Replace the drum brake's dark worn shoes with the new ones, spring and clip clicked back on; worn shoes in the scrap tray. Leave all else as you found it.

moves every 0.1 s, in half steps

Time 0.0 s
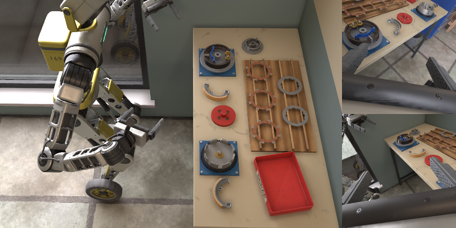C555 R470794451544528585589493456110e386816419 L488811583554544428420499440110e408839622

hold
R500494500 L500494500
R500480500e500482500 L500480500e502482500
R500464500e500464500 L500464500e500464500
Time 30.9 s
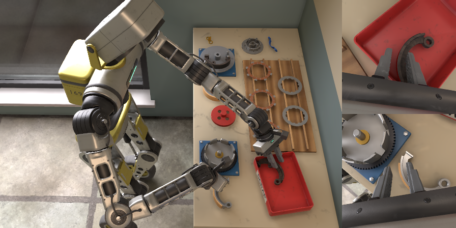C555 R535846415535586538574500433027e450809367 L594851431544577455428501431027e517801505

R500524498493500507500 L500456500
R500530500493500507500 L500442500
R500528500 L500440500
R498520500 L500448500
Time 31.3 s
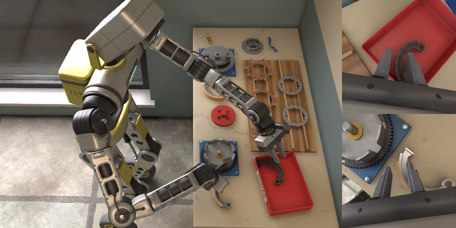C555 R535851415531589534574500433027e452810369 L594840431544577455428501431027e519799508

L502462500
R500504500 L502478500
L500492500
R500500500
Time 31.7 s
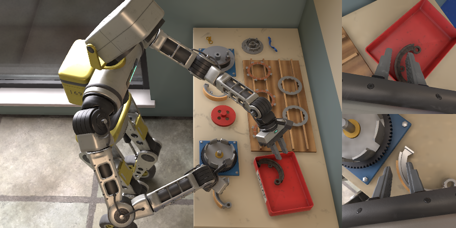C555 R535853415531589534574500433027e451810369 L594834431544577455428501431027e520797509

hold
R500498500500500500473
hold
hold
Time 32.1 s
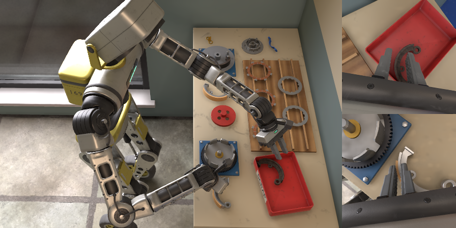C555 R535853415531589534574500433009e451810369 L594834431544577455428501431027e520797509

hold
hold
R500488500
R500472500
R502454498
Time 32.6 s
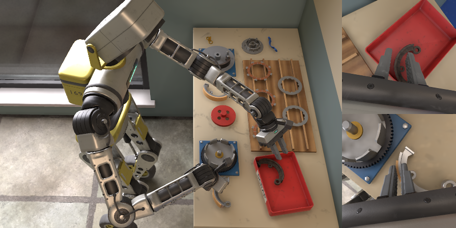C555 R535851415531589534574500433009e452810368 L594834431544577455428501431027e520797509

R500446500
R500454500
R500468500
R500484500
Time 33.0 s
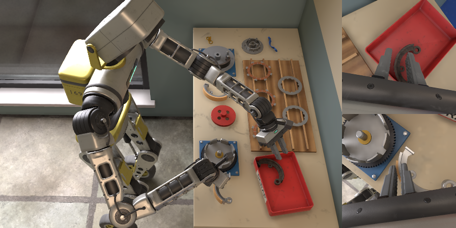C555 R535841415531589534574500433009e454807366 L594834431544577455428501431027e520797509

hold
hold
R499490508503496496500 L490494508495500505500
R497478516506494491500 L479490517490498510500
